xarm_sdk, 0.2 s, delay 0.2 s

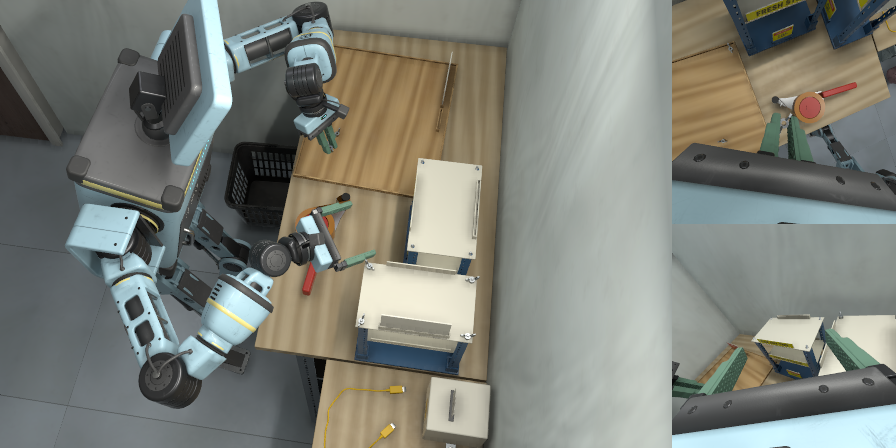R 527 -116 409, 74 61 -26, 60 -79 -14, 110. L 397 158 289, 30 -18 -94, -52 -85 0, 12. Base. Camera 667 -800 1778, -12 45 -89, 97 22 -2
right.set_servo_cartesian([526.9, -116.0, 409.3, -151.1, -72.7, 9.5])
right.set_gripper_position(848)
left.set_servo_cartesian([397.1, 158.1, 289.5, -179.9, -20.5, -31.4])
left.set_gripper_position(92)
base.move(0.0, 0.0, 0.0)

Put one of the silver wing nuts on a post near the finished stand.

right.set_servo_cartesian([526.9, -116.1, 409.2, -151.2, -72.7, 9.5])
left.set_servo_cartesian([397.5, 158.4, 289.5, -179.9, -20.5, -31.4])
left.set_gripper_position(0)
base.move(23.2, -29.0, 0.1)
